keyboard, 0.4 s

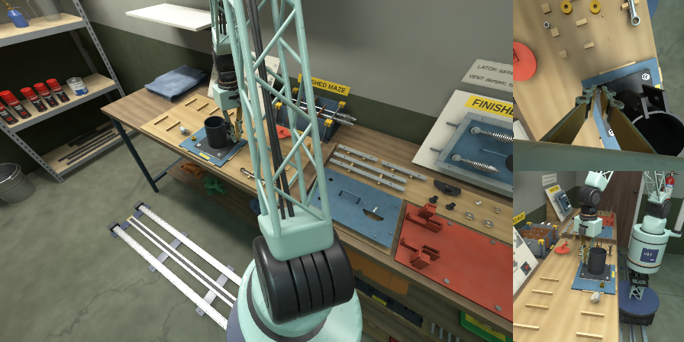R -95 625 778, 4 100 -4, -86 1 -51, 12. Base. Camera 678, 0 74 67, 100 0 0

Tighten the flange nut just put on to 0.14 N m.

> z15
